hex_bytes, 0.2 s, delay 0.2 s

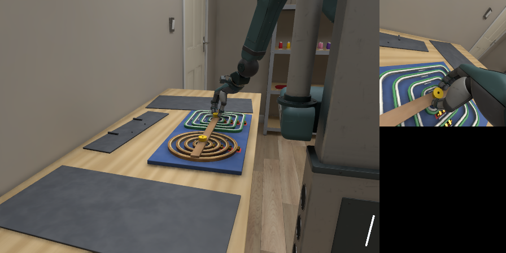R 112 344 1127, -22 97 -7, -34 -1 94, 34, tips 15 23 125, 21 71 126, 4 73 126. Base. Camera 400, 0 34 94, 100 0 0

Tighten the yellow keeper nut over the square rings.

8697776BC83D7577116258017728008008948007FF8797FB800800800
